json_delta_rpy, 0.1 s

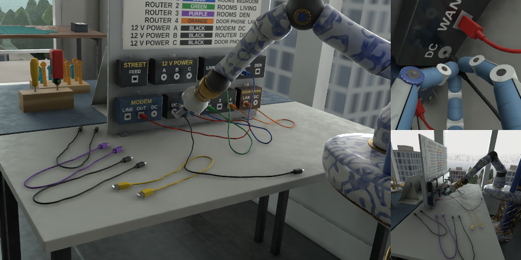R 628 389 885, 78 11 -61, -61 -10 -79, 3, tips 0 -5 144, 11 5 146, -11 5 146. Base. Camera -709 979 1315, 85 -41 -32, -41 -91 7

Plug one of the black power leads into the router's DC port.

{"arm": {"position": {"x": 1.9, "y": 0.1, "z": -0.1}, "grip": 0.06}}
